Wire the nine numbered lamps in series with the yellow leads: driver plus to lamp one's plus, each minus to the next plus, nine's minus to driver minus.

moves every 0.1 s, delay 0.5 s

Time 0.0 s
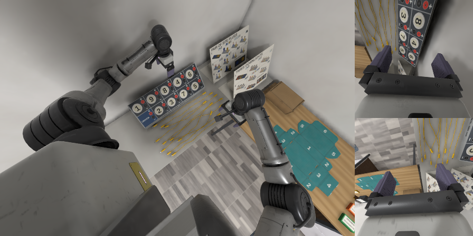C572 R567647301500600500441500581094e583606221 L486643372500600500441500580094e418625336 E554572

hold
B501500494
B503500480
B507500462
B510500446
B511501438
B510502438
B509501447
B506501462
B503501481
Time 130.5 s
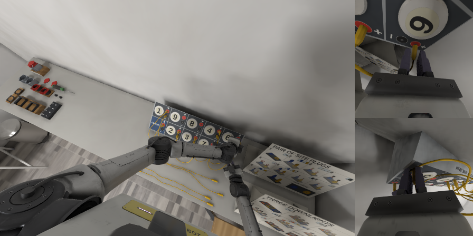C569 R586710261502546589414547478011e581645151 L593683284567560543505438579019e482639267 E520569

L502500502
L502500502
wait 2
L501500501501500500481
hold
L500500500500500500500
hold
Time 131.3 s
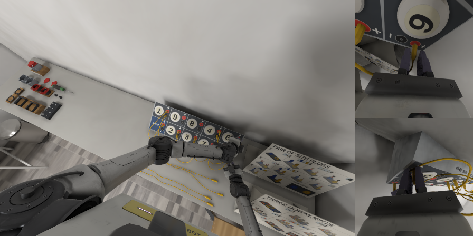C569 R586710261502546589414547478011e581645151 L594683285567560543505438579019e483639267 E520569

hold
hold
L500501502
L501503504
L501506505500499501500
L502509508
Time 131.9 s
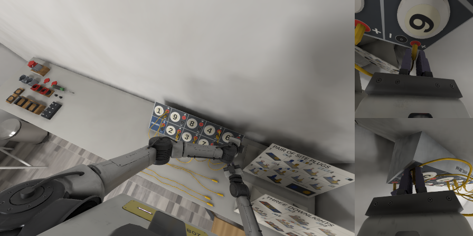C569 R587710261502546589414547478011e581645151 L594683285567560543505438578010e483639267 E520569

L502512510500498502500
L502513511
L503513512
hold
hold
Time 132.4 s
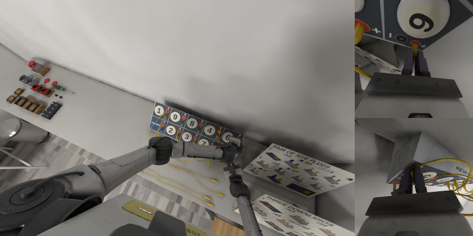C569 R587710261502546589414547478011e581645151 L594683284567560544505438578009e483639267 E520569

L501507506500500502500
L499501502500500501500
L499500501
hold
L501500501
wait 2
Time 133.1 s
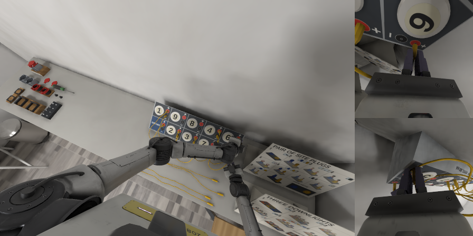C569 R586709261502545589414547478011e581645151 L594683284567560543505438578009e483639267 E520569

L502503503
L502506506500500501500
L503508507500499501500
L504510509500498502500
Le509494501
L505511509
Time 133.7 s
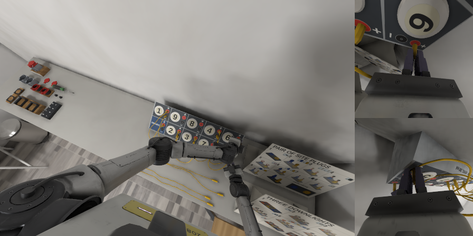C569 R587710261502546589414547478011e581645151 L594682284567560544505438578008e483639267 E520569

Le510491503
L506511510
hold
hold
hold
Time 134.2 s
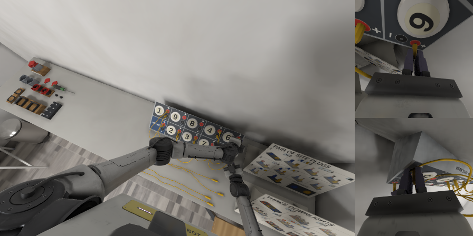C569 R587710261503545589414547479011e581645151 L594682284566560544504438578008e484638268 E520569

L505512510
L505512511
L504513512
L504515512
L504516513
L505516514
hold
R502499502500500500500 L502499502500500500500
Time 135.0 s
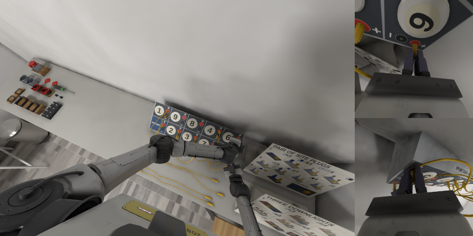C569 R587710261503545589414547479011e581645151 L594683284567560544504438578008e484638269 E520569

hold
hold
hold
hold
L504504505
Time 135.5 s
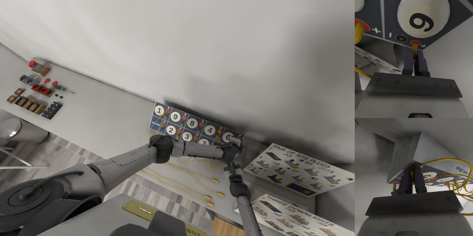C569 R587710261502545589414547478011e581645151 L594682284567559544504437578007e483638269 E520569

L505507507500500501500
L505509509501501503500
L506511511502503505500
L506511512503507508500
L506511512504510510500
L506512512504510510500
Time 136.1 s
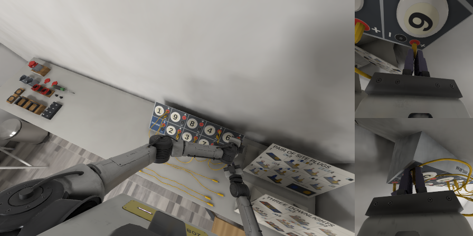C569 R587710261503546589414547479011e581645151 L594682284567559544504438578007e484638269 E520569

L506512512504506508500
L506512511501498502500
L506513511498491496500
L506513511496487492500
L506512511496486492500
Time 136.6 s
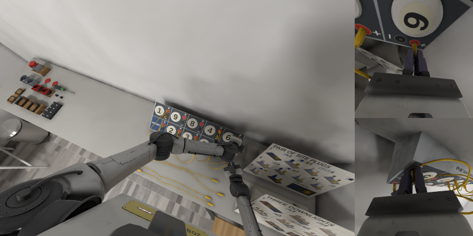C569 R587710261503545589414547479011e581645151 L594682285567564538520436574007e484634274 E520569

L506512512498490496500
L507511512499495499500
hold
hold
L506511512500498503500
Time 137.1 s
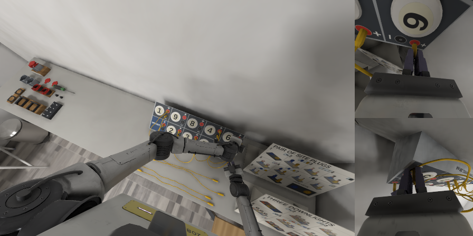C569 R587710261503545589414547479011e581645151 L594682285567560543508437577007e484637270 E520569

L505511511
L505511511500497503500
L504511512500497503500
L504512512
hold
